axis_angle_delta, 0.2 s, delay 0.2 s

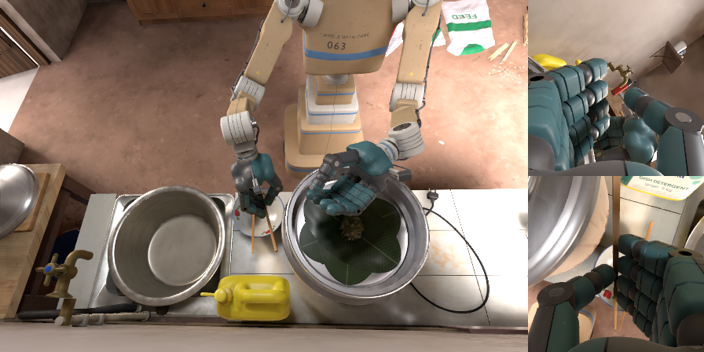R 750 -330 333, 37 17 -91, 27 -96 -7, 1, tips 0 -14 179, 43 12 183, 14 12 183, -14 12 183, -43 12 183. L 801 -174 519, 55 -84 4, -52 -30 80, 20, tips 0 24 180, 43 -21 183, 14 -21 183, -14 -21 183, -43 -21 183. Camera 1050 -267 1137, -43 -7 -90, -1 100 -7

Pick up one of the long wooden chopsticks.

right position: 0.2 2.2 8.0; rotation: 0.17 -0.62 0.76 15.0; gripper: 0.0; thumb: 0.0 1.9 -1.0; index: 0.0 -0.9 -0.4; middle: 0.0 -0.9 -0.4; ring: 0.0 -0.9 -0.4; little: 0.0 -0.9 -0.4
left position: 0.0 0.0 0.0; gripper: 2.0; thumb: 0.0 0.1 0.0; index: 0.0 0.0 0.0; middle: 0.0 0.0 0.0; ring: 0.0 0.0 0.0; little: 0.0 0.0 0.0
